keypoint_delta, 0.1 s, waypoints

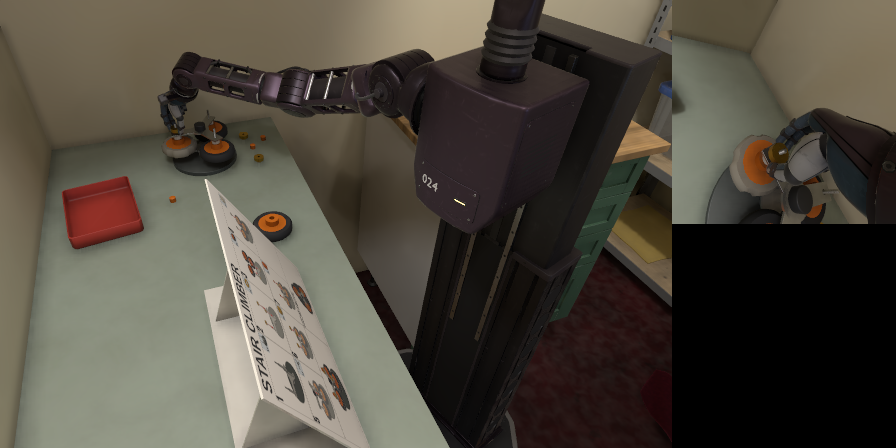R -394 641 1116, 1 100 -1, -73 1 68, 25, tips 14 21 104, 20 59 105, 5 58 105, -8 34 50, -18 34 44. Base. Camera 746, 2 65 76, 100 -2 0

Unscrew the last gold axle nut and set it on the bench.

R499500499471501506524500496t499506499i500497499m500498499r499500505l500499505 B500500500
